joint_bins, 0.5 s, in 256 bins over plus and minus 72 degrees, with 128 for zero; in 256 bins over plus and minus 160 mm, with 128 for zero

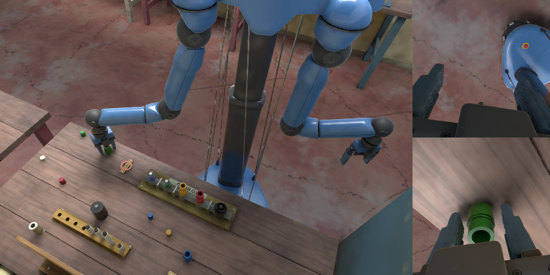R joints 74 11 79 0 -89 -121, 194 -619 24, 0 0 -100, 73 -68 0, 51. L joints 85 -9 122 0 -113 -70, 105 500 142, 0 0 -100, 26 -97 0, 94. Torso joints 835. Base. Camera 884 -41 1135, -61 -9 -79, -18 98 3

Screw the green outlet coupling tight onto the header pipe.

128 128 128 128 128 128 1 128 128 128 128 128 128 255 128 128 128 128
